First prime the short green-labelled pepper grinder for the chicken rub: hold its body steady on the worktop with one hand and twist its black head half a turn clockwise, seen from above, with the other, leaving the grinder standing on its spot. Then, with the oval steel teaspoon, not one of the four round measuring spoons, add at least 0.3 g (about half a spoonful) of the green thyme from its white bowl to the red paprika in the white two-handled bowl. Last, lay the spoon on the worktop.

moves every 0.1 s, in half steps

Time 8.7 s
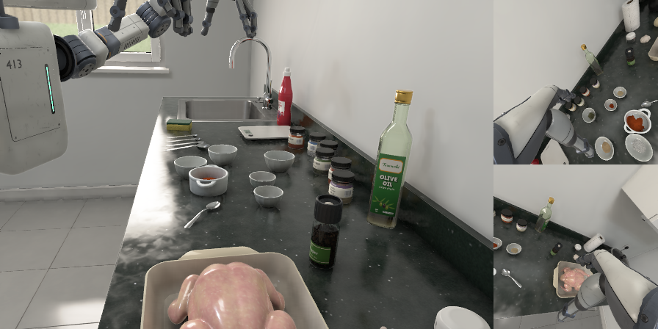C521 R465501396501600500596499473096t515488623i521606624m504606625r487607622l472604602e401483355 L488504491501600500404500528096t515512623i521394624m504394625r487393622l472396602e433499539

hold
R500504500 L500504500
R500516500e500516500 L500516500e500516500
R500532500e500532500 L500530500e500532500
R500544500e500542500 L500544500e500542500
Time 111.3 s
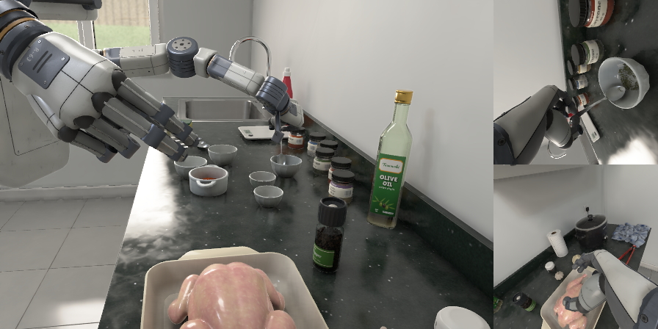C521 R481527340565565539552500415059t514510624i524583626m507583625r490540566l479539559e374522333 L527570511471557577405490471000t518462606i519444607m507456567r490459560l479459554e461522498

hold
hold
hold
hold
hold
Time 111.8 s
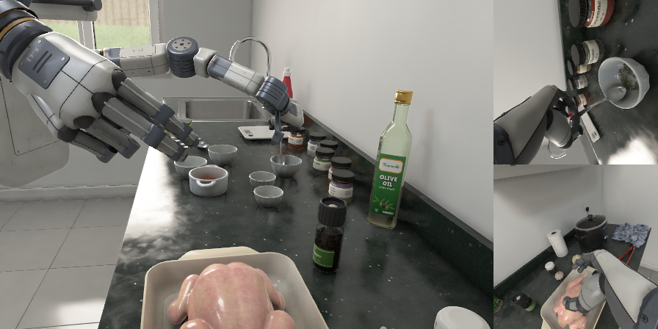C521 R481527340565565539552500415059t514510624i524583626m507583625r490540566l479539559e374522333 L527570511471557577405490471000t518462606i519444607m507456567r490459560l479459554e461522498

hold
hold
hold
hold
hold
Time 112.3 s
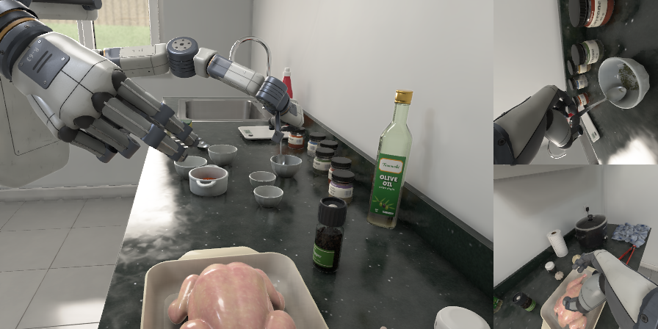C521 R481527340565565539552500415059t514510624i524583626m507583625r490540566l479539559e374522333 L527570511471557577405490471000t518462606i519444607m507456567r490459560l479459554e461522498

hold
hold
hold
hold
hold
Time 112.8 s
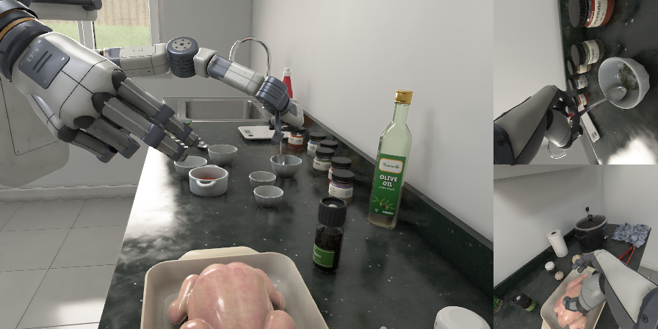C521 R481527340565565539552500415059t514510624i524583626m507583625r490540566l479539559e374522333 L527570511471557577405490471000t518462606i519444607m507456567r490459560l479459554e461522498

hold
hold
hold
hold
hold
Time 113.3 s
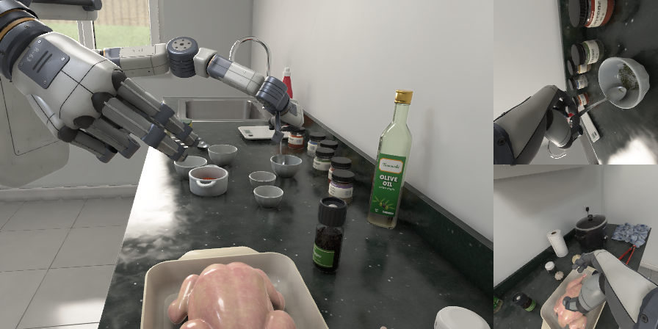C521 R481527340565565539552500415059t514510624i524583626m507583625r490540566l479539559e374522333 L527570511471557577405490471000t518462606i519444607m507456567r490459560l479459554e461522498

L498500504
L498500508
L496500512
L494500516
L494500520
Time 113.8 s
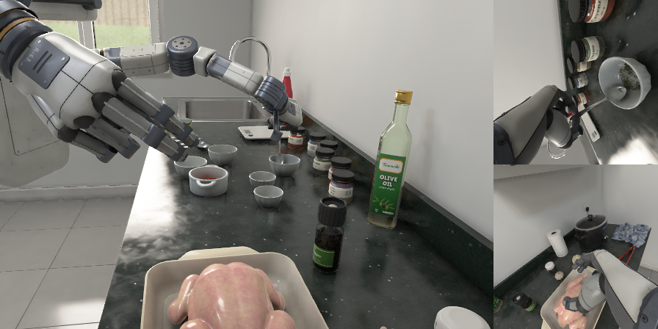C521 R481527340565565539552500415059t514510624i524583626m507583625r490540566l479539559e374522333 L527570513471557577405490471000t518462606i519444607m507456567r490459560l479459554e460521501

L494500522
L494500520
L494500520
L494500520
L492500520
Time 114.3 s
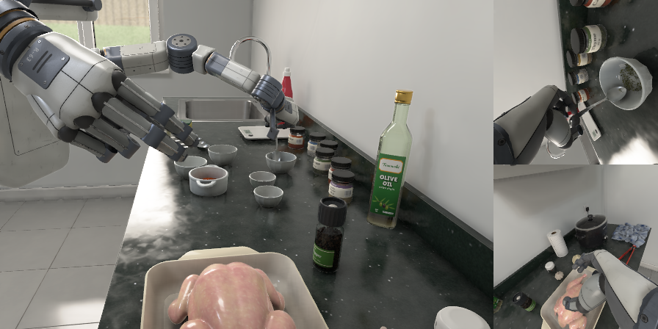C521 R481527340565565539552500415059t514510624i524583626m507583625r490540566l479539559e374522333 L525570519471557577405490471000t518462606i519444607m507456567r490459560l479459554e459520506

L492500518
L494500518
L498500514
L498500510
hold
